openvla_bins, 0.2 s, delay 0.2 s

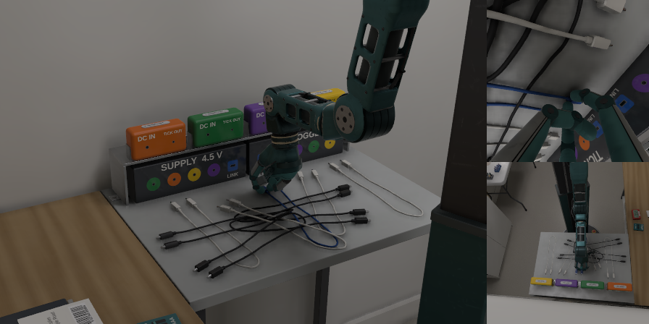R 58 65 1577, -24 63 74, -44 -75 49, 22, tips 0 30 107, 12 7 153, -12 7 153. Base. Camera 1563, 0 -90 -43

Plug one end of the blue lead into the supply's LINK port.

126 108 116 128 128 129 11 128 128 128 128 128 128 128 128 128 128 128 128
